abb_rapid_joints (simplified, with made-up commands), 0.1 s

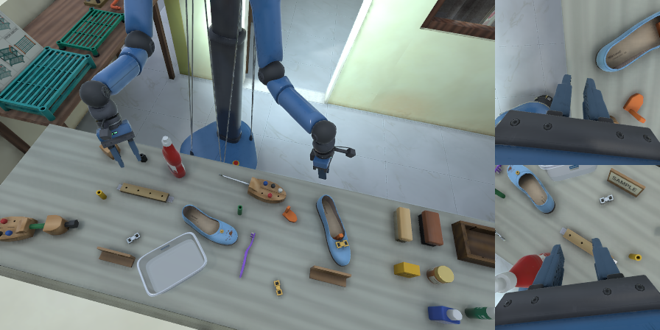R joints -15 29 78 17 -83 145, 654 9 233, 31 39 -87, 78 -62 1, 45. L joints 51 14 85 -10 -84 -146, 361 632 120, 2 30 -95, 100 -7 0, 22. Torso joints 842. Base. Camera 930 509 980, -48 -16 -86, -39 92 5
T_ROB_R: MoveAbsJ [-15.1,29.2,78.4,17.2,-83.1,145.0], v10, fine, tool0;
T_ROB_R: g_MoveTo 44.9;
T_ROB_L: MoveAbsJ [51.4,14.1,84.8,-10.0,-84.3,-145.7], v10, fine, tool0;
T_ROB_L: g_MoveTo 21.9;
Set_torso [842.3];
Set_base [0.0,0.0,0.0];

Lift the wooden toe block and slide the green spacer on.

T_ROB_R: MoveAbsJ [-14.8,29.2,78.3,17.5,-83.1,144.7], v200, fine, tool0;
T_ROB_L: MoveAbsJ [51.1,13.9,85.3,-10.2,-84.5,-145.5], v200, fine, tool0;
Set_base [-10.1,24.7,0.3];
